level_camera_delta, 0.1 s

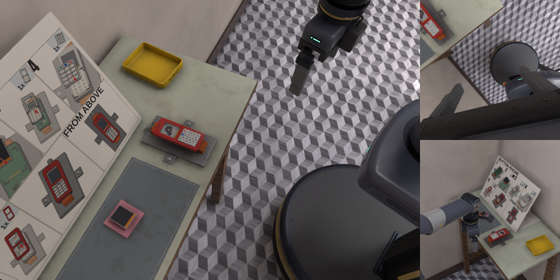R 198 457 420, 0 100 0, 64 0 76, 110. Base. Camera 698, 2 86 51, 100 -3 0

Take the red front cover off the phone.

R501500500 B502501503
